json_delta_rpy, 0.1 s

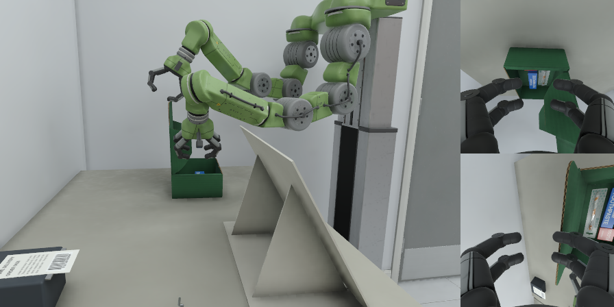R 662 42 325, 53 -1 -85, -85 1 -53, 44, tips 18 -30 131, 18 30 130, -18 30 131, -18 -30 131. L 545 202 153, -1 -57 -82, 100 -1 0, 44, tips 18 30 130, 18 -30 130, -18 -29 130, -18 29 131. Base. Camera 594 1236 364, -14 -97 -20, -99 14 1

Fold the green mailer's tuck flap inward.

{"right": {"position": {"x": -4.9, "y": 0.2, "z": -1.5}}, "left": {"position": {"x": -0.3, "y": -0.6, "z": 0.1}}}
